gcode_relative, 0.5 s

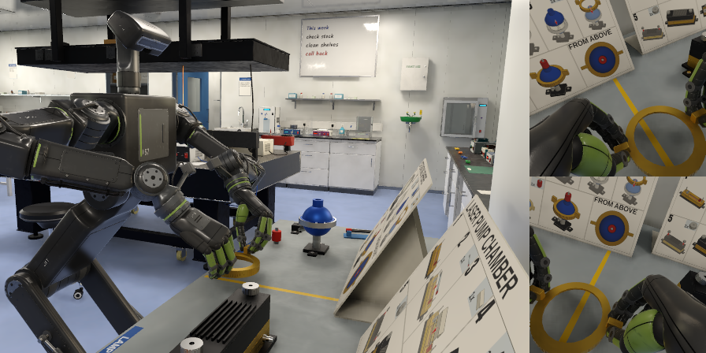R 425 -304 63, 6 37 -93, 99 -15 0, 5, tips 15 38 124, 21 58 126, 4 58 125, -13 53 122, -28 55 109. L 445 -176 64, -6 -38 -92, -99 15 0, 6, tips 15 -36 124, 21 -57 126, 4 -57 125, -13 -50 122, -27 -53 109. Base. Camera 735 -1071 379, -27 95 -16, 96 28 2

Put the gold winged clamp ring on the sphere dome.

T1 G91 G1 X-0.4 Y0.0 Z23.4 A0.0 B0.0 C0.0 S0.0
T1 M100 (thumb) 0.0 -1.2 0.0
T1 M100 (index) 0.0 0.9 0.0
T1 M100 (middle) -0.1 1.4 0.3
T2 G91 G1 X0.2 Y-0.3 Z22.4 A0.0 B0.0 C0.0 S0.0
T2 M100 (thumb) -1.0 5.1 1.4
T2 M100 (index) 0.4 -2.2 0.4
T2 M100 (middle) 0.5 -0.7 1.0
